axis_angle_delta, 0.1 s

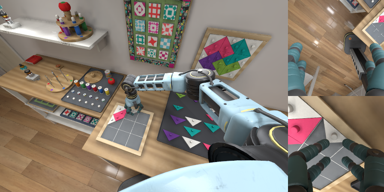R 492 -104 60, -10 0 -100, 5 -100 0, 21, tips 19 -19 131, 19 19 131, -19 19 131, -19 -19 131. L 472 392 552, 0 0 -100, 0 -100 0, 112, tips 19 66 131, 19 -66 131, -19 -66 131, -19 66 131. Base. Head -21 52. Camera 125 -25 685, 57 -22 -79, -36 -93 0

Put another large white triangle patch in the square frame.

right position: -2.5 -2.6 1.0; rotation: -0.01 0.01 -1.00 9.5; thumb: 0.0 0.0 0.0; index: 0.0 0.0 0.0; middle: 0.0 -0.1 0.0; ring: 0.0 0.1 0.0
left position: 0.0 0.0 0.0; rotation: 0.71 -0.70 0.03 0.1
base: 0.0 0.0 0.0
